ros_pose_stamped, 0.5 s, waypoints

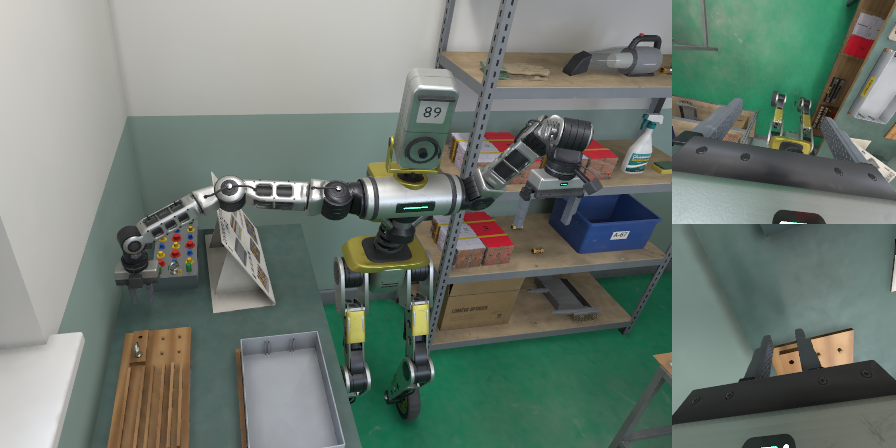R 91 -781 87, 0 0 -100, 3 100 0, 32. L 437 160 518, 0 0 -100, 0 -100 0, 110. Base. Camera 1256 -537 1109, -80 21 -56, 21 97 7
right_pose: {position: {x: 0.0914, y: -0.7814, z: 0.0870}, orientation: {x: 0.017, y: 1.000, z: 0.002, w: 0.001}}
right_gripper: {position: 0.0318}
left_pose: {position: {x: 0.4372, y: 0.1603, z: 0.5175}, orientation: {x: -1.000, y: 0.000, z: 0.000, w: 0.000}}
left_gripper: {position: 0.1100}
base: {forward: 0.0000, left: 0.0000, turn_left: 0.000}

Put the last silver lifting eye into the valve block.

right_pose: {position: {x: 0.0913, y: -0.7813, z: 0.0870}, orientation: {x: 0.017, y: 1.000, z: 0.001, w: 0.001}}
left_pose: {position: {x: 0.4371, y: 0.1604, z: 0.5176}, orientation: {x: -1.000, y: 0.000, z: 0.000, w: 0.000}}
base: {forward: 0.0657, left: 0.0000, turn_left: 0.000}
